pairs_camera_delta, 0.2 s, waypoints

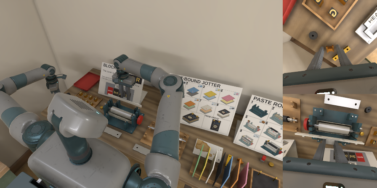R -98 22 1199, 2 74 67, -89 -29 35, 29. L -587 39 1394, 2 73 68, 32 64 -70, 45. Base. Camera 992, -2 -73 -68

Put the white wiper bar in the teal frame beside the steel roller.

R: position x=-11 y=+21 z=+28 rotation rx=+0.9 ry=-0.2 rz=+0.2 grip=-10 | L: position x=+1 y=+0 z=+0 | base forward=+0 left=+0 turn_left=+0.0
